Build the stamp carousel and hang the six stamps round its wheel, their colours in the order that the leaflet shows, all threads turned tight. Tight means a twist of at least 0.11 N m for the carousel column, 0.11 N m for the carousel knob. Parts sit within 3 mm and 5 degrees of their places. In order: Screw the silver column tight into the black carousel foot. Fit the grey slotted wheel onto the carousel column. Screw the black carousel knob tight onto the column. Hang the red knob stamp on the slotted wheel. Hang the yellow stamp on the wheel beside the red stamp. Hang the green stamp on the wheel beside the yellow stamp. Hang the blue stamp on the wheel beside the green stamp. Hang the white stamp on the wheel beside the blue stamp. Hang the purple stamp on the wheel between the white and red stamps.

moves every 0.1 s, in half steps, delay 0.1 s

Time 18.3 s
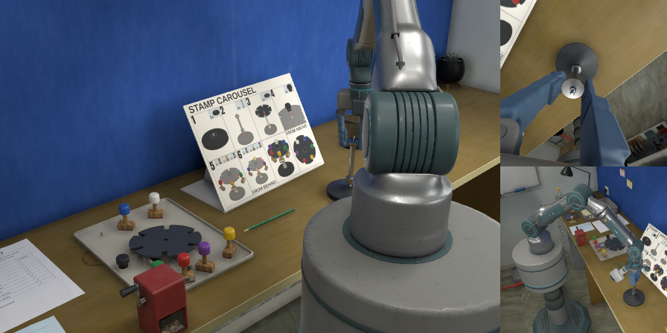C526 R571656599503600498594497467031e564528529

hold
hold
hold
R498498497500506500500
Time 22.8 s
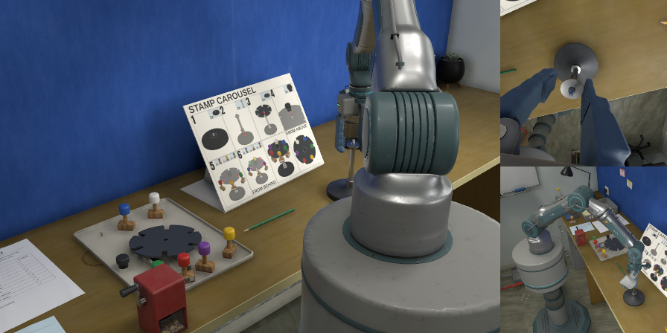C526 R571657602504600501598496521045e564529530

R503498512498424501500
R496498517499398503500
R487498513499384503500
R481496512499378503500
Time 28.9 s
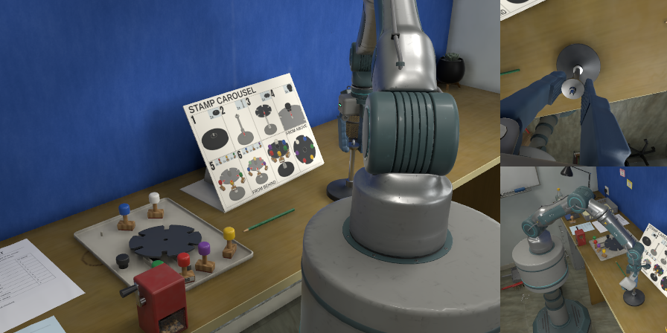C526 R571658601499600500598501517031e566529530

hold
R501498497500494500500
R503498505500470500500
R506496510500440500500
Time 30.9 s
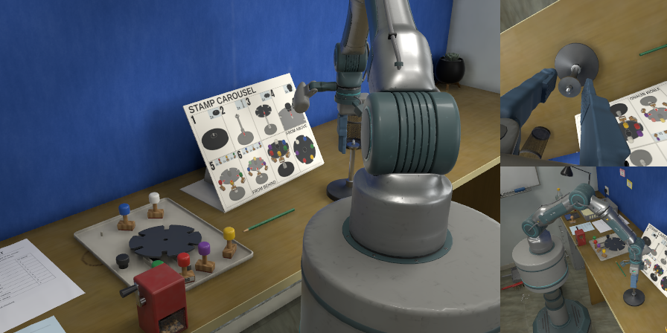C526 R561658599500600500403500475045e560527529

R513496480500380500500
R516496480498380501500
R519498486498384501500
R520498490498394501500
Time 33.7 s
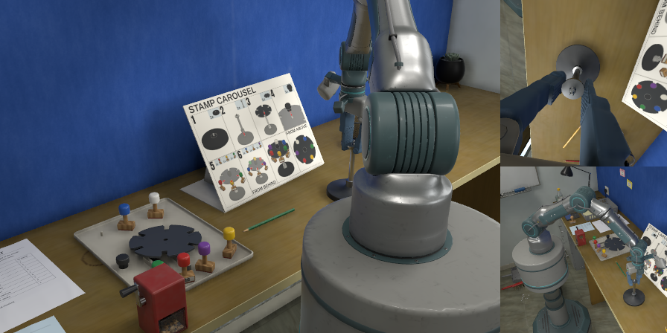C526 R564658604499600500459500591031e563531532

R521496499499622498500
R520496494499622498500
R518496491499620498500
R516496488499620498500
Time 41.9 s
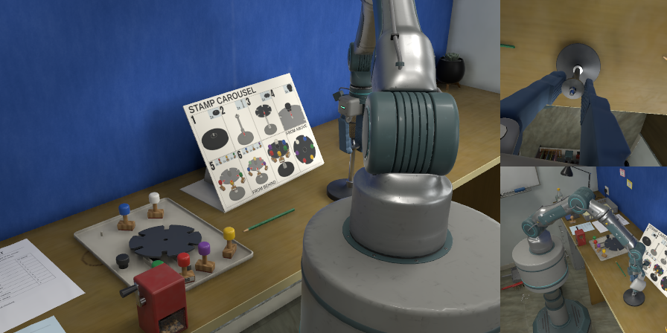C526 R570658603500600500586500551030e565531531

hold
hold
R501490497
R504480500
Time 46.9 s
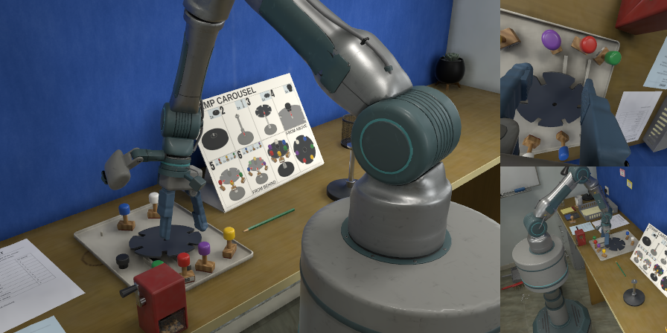C526 R451670512484596476420473446077e495525499

R506558494503498493500
R502552496504498495500
R504546495
R503540493
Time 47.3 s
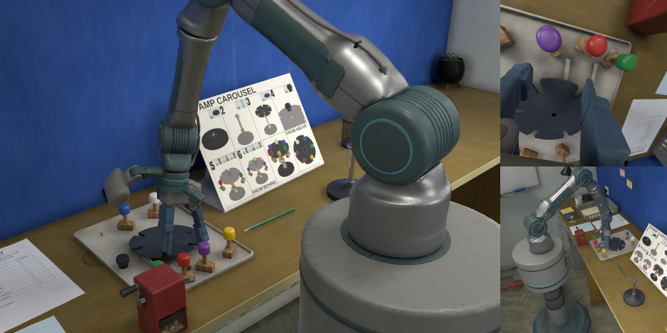C526 R451681511489597478420478444077e490533500

R503528498
R503516505
hold
hold
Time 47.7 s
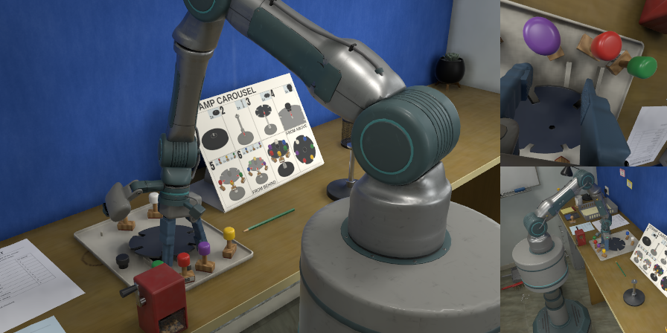C526 R452687512489597478420478444077e488537502

hold
R502498499501500502460
R502498499500500500460
R502498499500500500460
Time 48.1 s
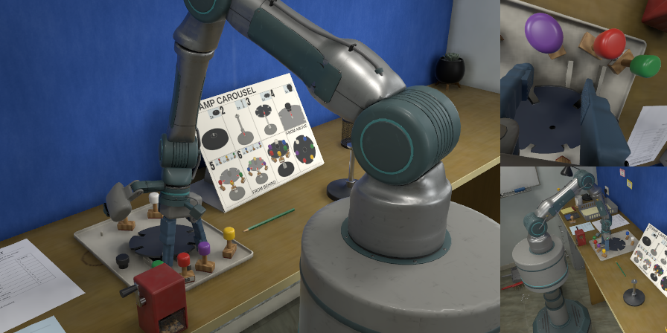C526 R452687512488597478420478444070e488537502

R502496499500500500490
R502496499500500500490
R503496501500500500490
R503498501
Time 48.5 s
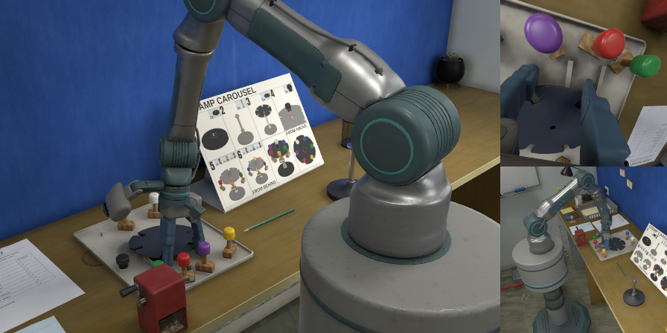C526 R452687512489597478420478444069e488537502

hold
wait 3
R501476502
R500452504
R501430509
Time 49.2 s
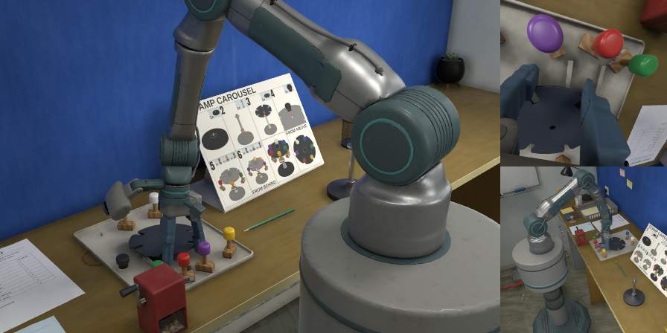C526 R451683512489597478420478444069e490534501

R503422508
R499412510
R504408514500502500500
R530420533501508502500
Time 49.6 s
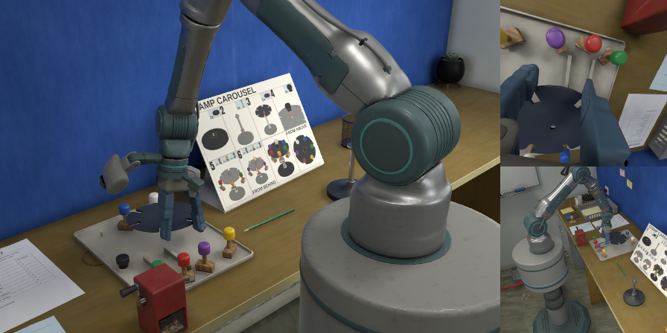C526 R451666514488597478420478444069e496522497

R563440555503516501500
R582456571503520501500
R586462573504520500500
R586466573503520498500
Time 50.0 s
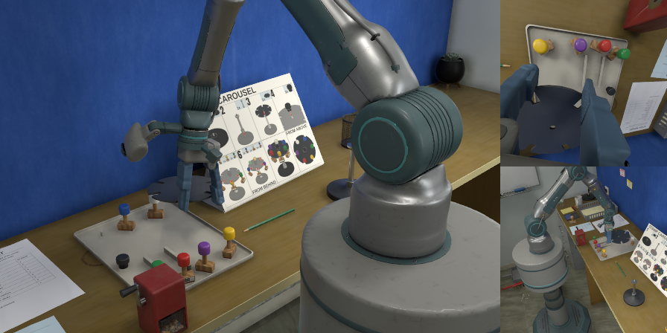C526 R465657527485597481414478454069e509514500

R587466575503522498500
R587466575503522498500
R587466575506522499500
R587466575506522499500
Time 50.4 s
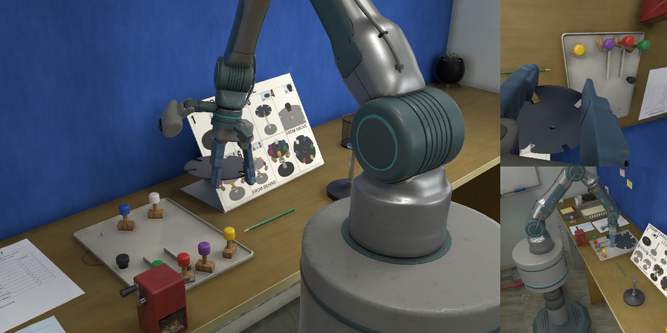C526 R483650542483597485408479468069e522509505

R587466575506522499500
R587466575503522498500
R586466573503522498500
R587466575505522497500
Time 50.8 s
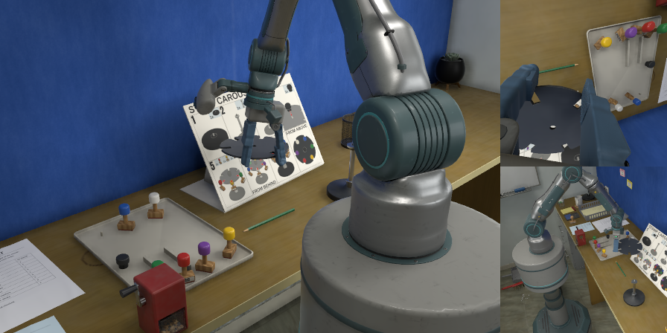C526 R500644557481598490404480482069e534507508

R587466575505520497500
R586466573505522497500
R588468572505522497500
R592470567505522497500
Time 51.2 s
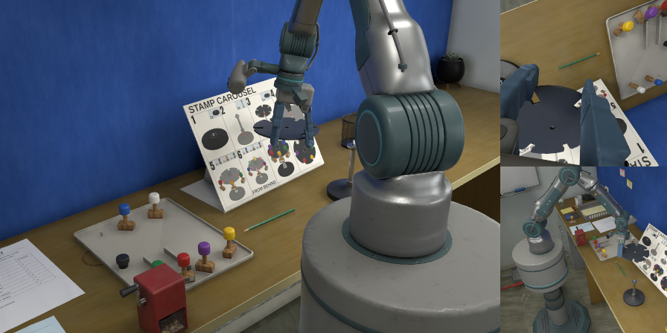C526 R518637572481598495402481497069e544506510

R596474563505522497500
R600482553505524497500
R601488540505522497500
R597498522503520498500
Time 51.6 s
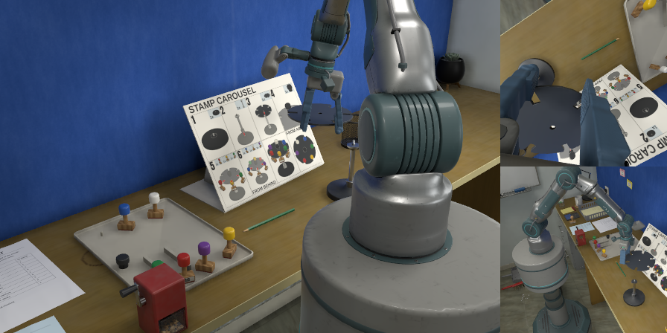C526 R538634583482598500402482512069e554507512

R587506507502516496500
R568514500502514496500
R549518500502510496500
R527518497
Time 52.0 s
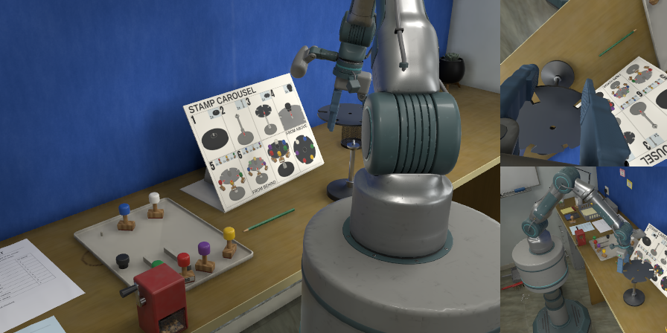C526 R553637585483599503404483522069e561508513

R510516496502502499500
R501510497
hold
R499496498502500499500
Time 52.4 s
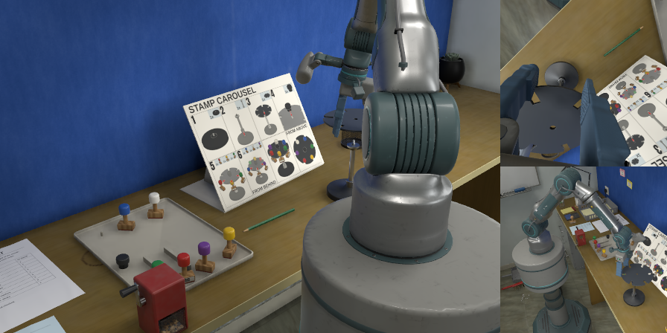C526 R554640585484599503404483522069e562509515

hold
hold
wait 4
R497496495
hold
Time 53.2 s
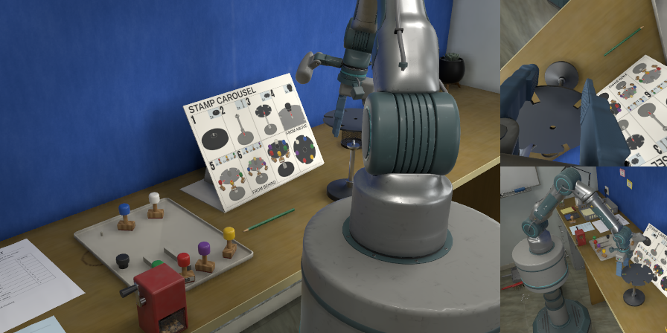C526 R554639585484599503404484522069e562509515

hold
hold
R499520491
R498542485502500499500
R497554481
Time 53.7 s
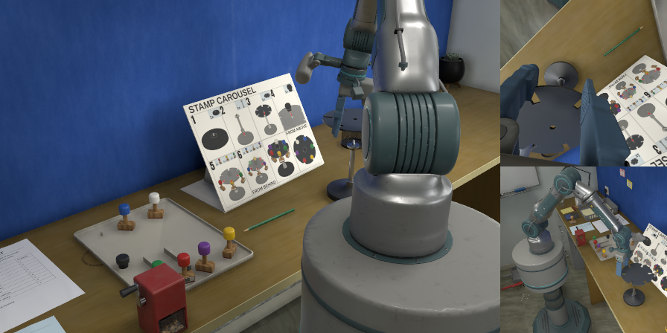C526 R553642584484599503404484522069e561511516

R498544485
R500534488
R500526493
R500520496
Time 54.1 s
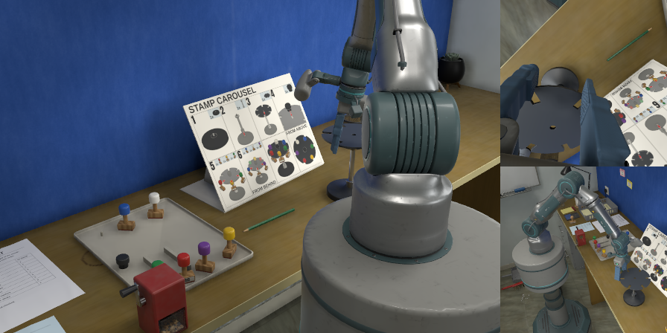C526 R553651582484599504404484522069e561514519

R498516497
R499512498
R501510497
R501504497
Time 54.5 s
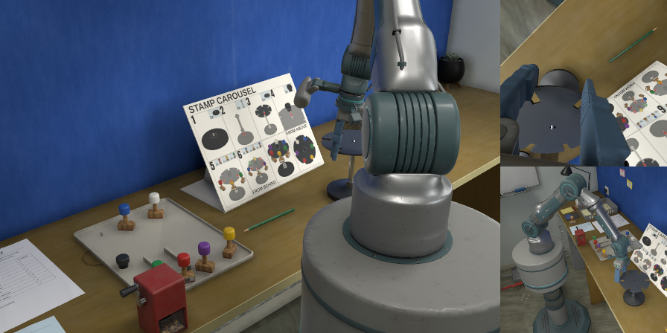C526 R553655581484599503404484522069e561516521

hold
hold
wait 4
R499498498500500500510
R499498498500500500507
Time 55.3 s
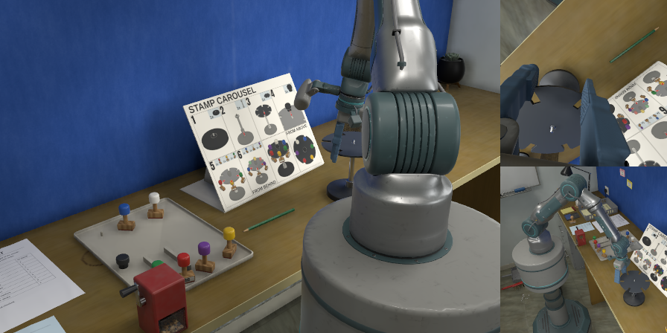C526 R553656581484599504404484522070e561516521

hold
hold
R498488497
R496476498
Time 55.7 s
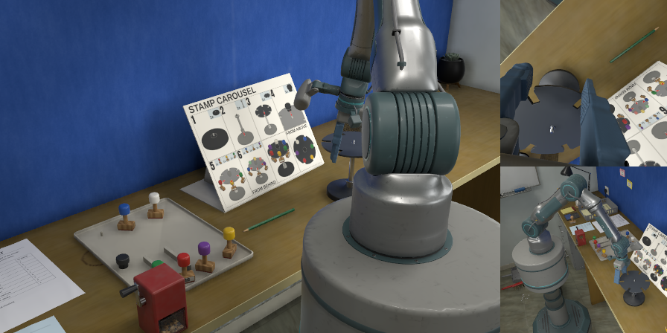C526 R553656581484599503404484522077e561516521

R489458493502494499500
R476444484501486497500
R450450470499468498500
R424480454499450498500
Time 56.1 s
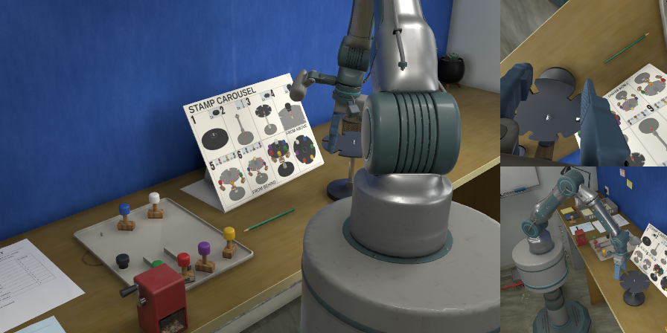C526 R548646579485599502402485512077e558510516

R406508441499436498500
R400518438500432496500
R401516440501432497464
R401516440501432497500
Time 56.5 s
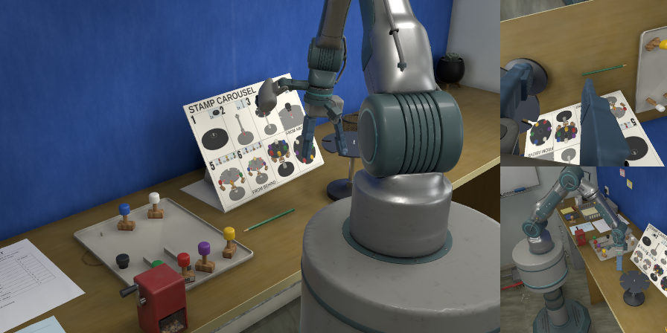C526 R528649568488599496406488468075e546509514

R402516439502434499500
R402518439502434499500
R402518439502432499500
R401516440502432499500
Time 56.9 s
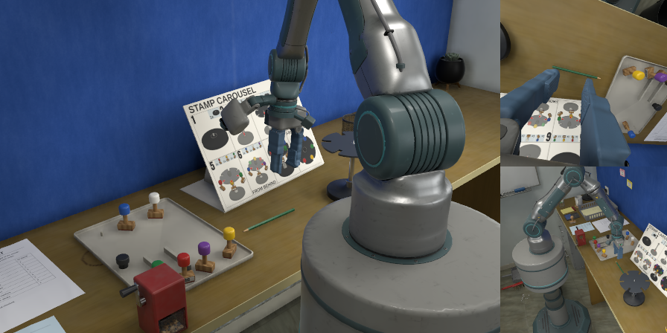C526 R509653556493600493431490428041e532510511

R401516440502434499500
R401516440502434499500
R402518441503432501500
R400516442503432501500
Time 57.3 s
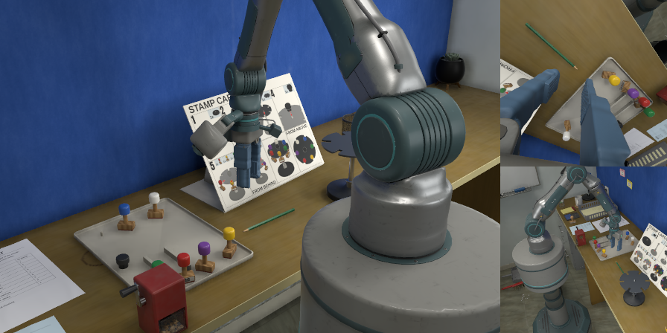C526 R488657544498600493471493404041e518513506

R403518443503434501500
R402518441503434501500
R403518443502434503500
R402516441502432503500
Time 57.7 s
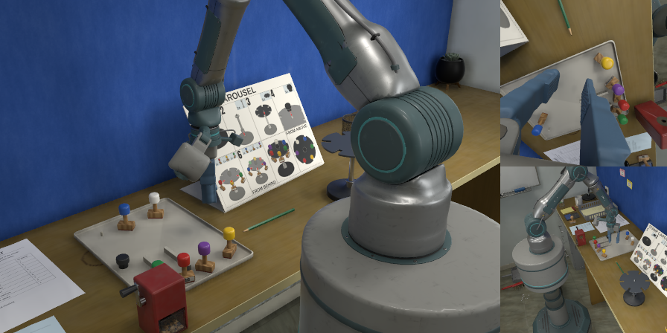C526 R468661533501600495518495402041e504517499

R401516444502432503500
R401518444502434503500
R403518443502436503500
R406516444502436503500
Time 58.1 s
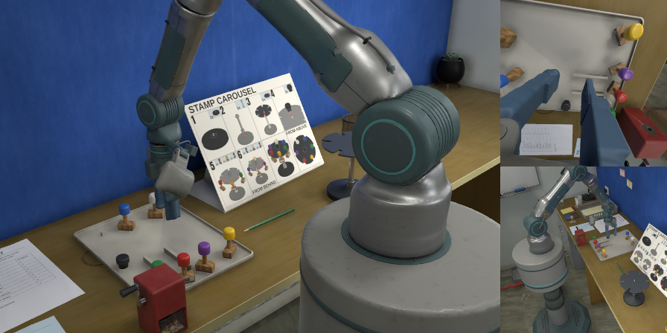C526 R448665522502600498560497420041e491523492

R411516449502438503500
R422518455500446504500
R438522466500456504500
R462528477500468504500
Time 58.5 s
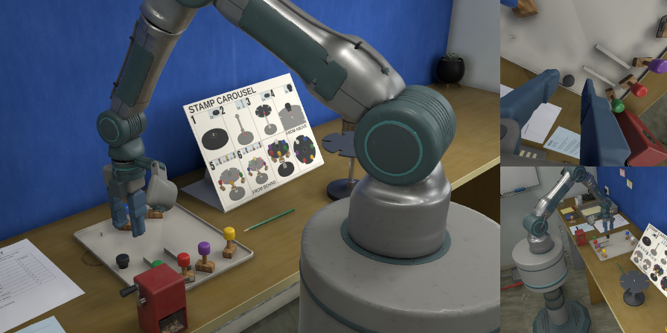C526 R432669512501600500586499449041e482529485

R481530488499480503500
R492524495499490503500
R499514498
hold
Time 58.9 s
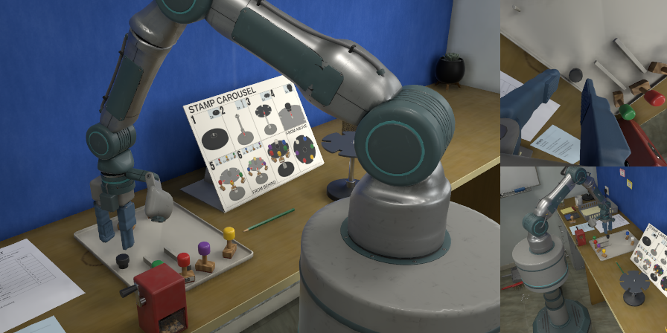C526 R429675511500600499591500458041e479534485

R504500500
hold
hold
hold
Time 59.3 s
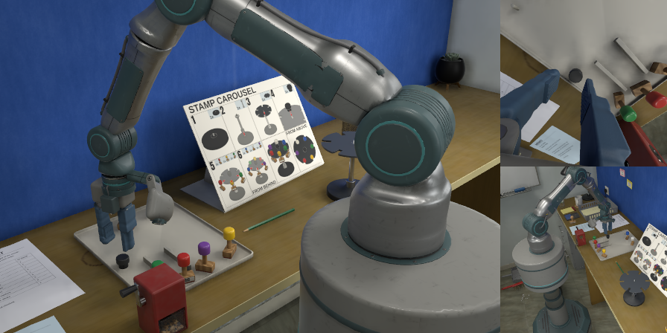C526 R429675511500600499591500458041e479534485

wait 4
R506496501
hold
hold
hold
R503516501
R504536500502498499500
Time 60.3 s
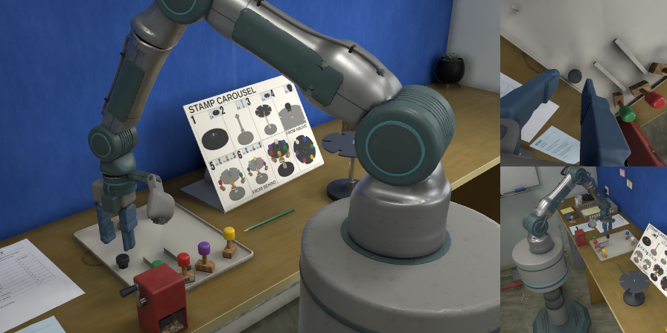C526 R429675511500600499591500458041e479534486

R504548500
R500544500
R498534504
R495524503
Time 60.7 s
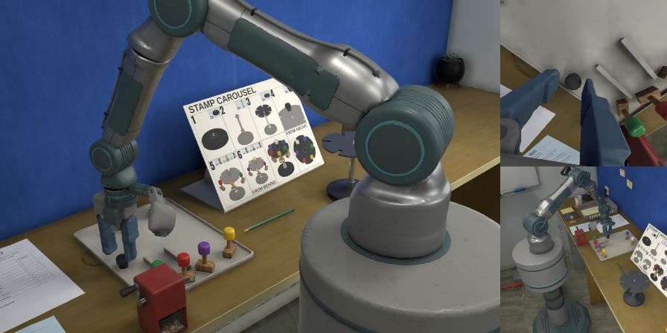C526 R429685511501600500591499459041e476542487

R495514503
hold
R503502501
hold
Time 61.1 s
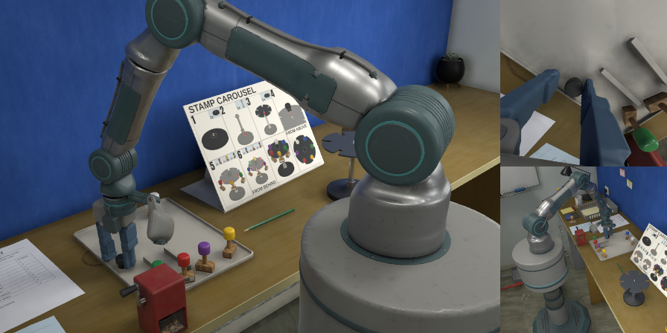C526 R428688512501600500591500459041e475544487

R502498499501500502460
R502496499
hold
hold
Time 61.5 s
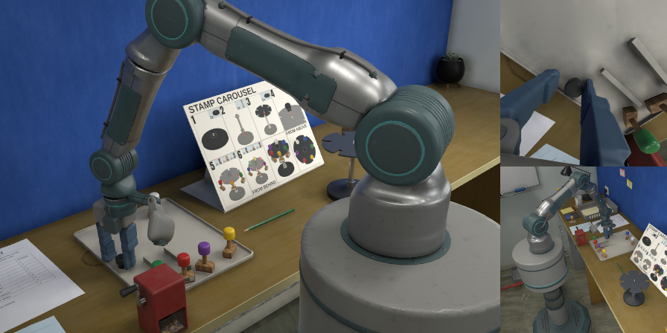C526 R428688512500600501591500459033e475544487

hold
hold
hold
hold
R502472499
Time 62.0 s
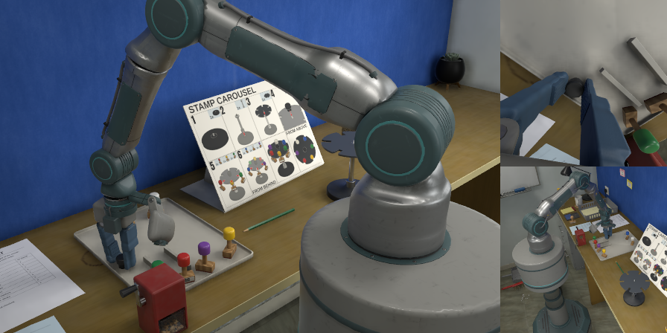C526 R428688512500600501591500459027e475544487

R507446503
R531428519
R562432534499498498500
R587446552
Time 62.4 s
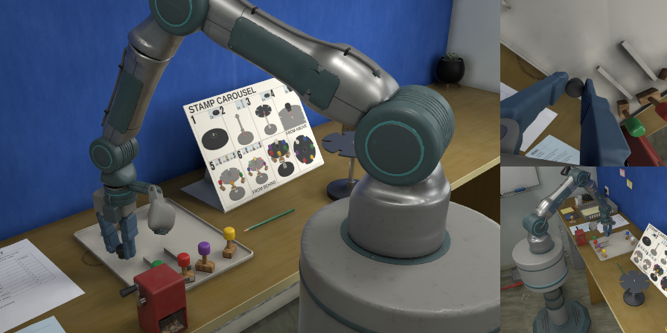C526 R432678514500600501591501459027e481533488

R598462559499498498500
R602472561500498500500
R604472560500496500500
R604470560
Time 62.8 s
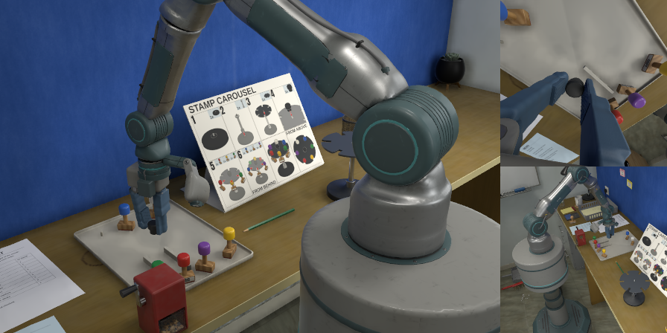C526 R451671526499600500592501461027e493524496

R605470562
R603470563501498497500
R603472563501496497500
R605472562
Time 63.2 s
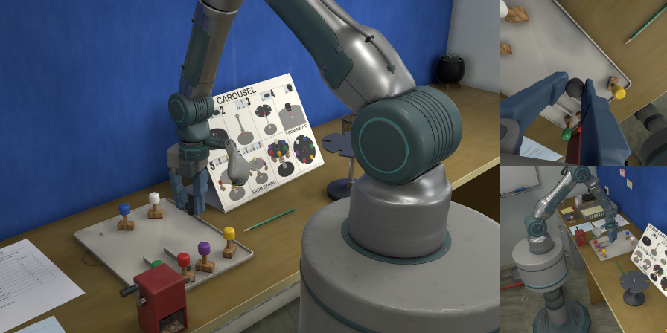C526 R471665538499600500593500462027e506518503

R605472562502498499500
R602470561502498499500
R602472561500496500500
R602472561
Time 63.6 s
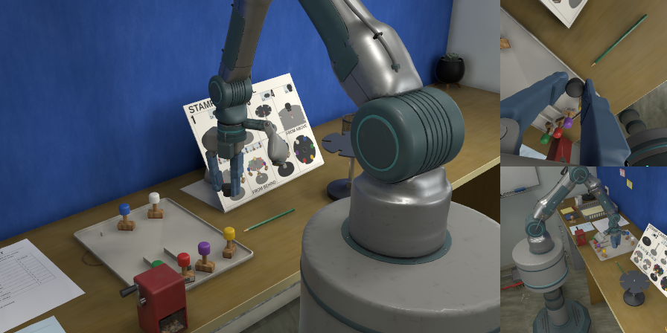C526 R492660550499600500593501464027e520514509

R603472563501498497500
R602470561501498497500
R602470561
R600470562502498499500
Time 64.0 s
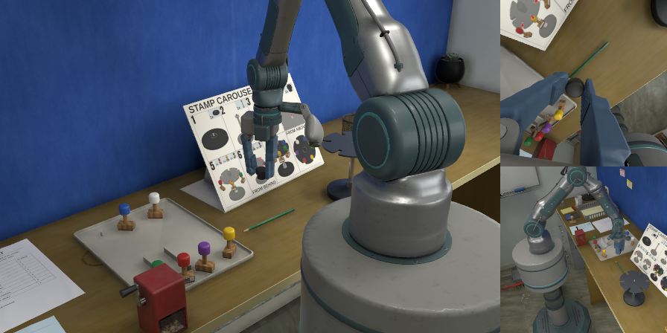C526 R512655563499600499594500466027e534512513

R602472561502496499500
R602472561
R602472561
R600472562501498497500
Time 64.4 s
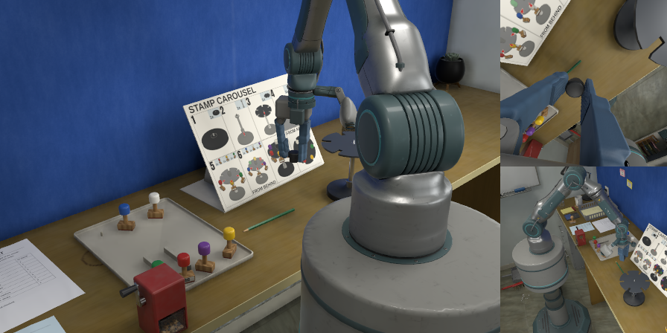C526 R533649576499600500595501468027e547512516

R599472560501496497500
R598472559502496499500
R596472555
R587474552502498499500
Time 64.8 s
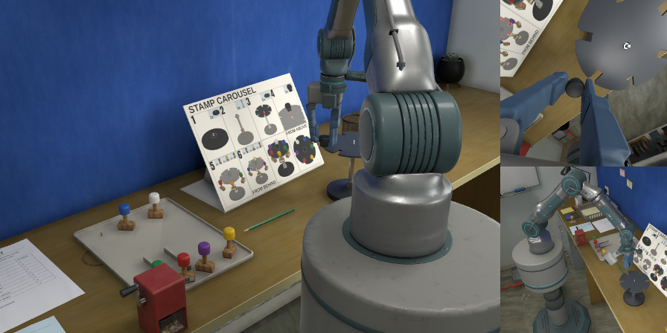C526 R553644588499600500596501471027e558514520

R575478545
R557488535
R543500523
R524508511
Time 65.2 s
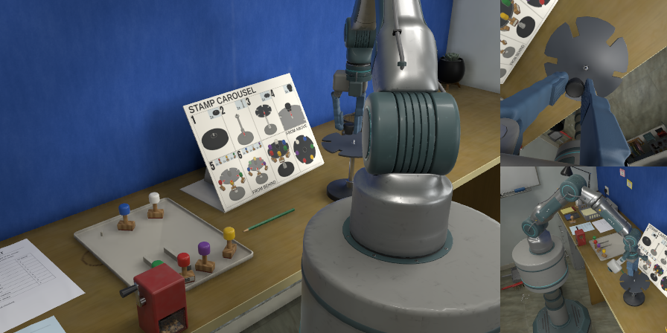C526 R567641596500600500596500471027e563517522

R507514503502498499500
hold
R498502497
hold
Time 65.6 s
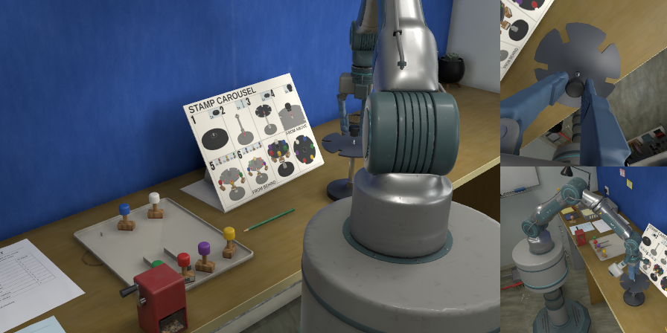C526 R569644598500600500596500472027e564519524

hold
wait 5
R497498495
hold
hold
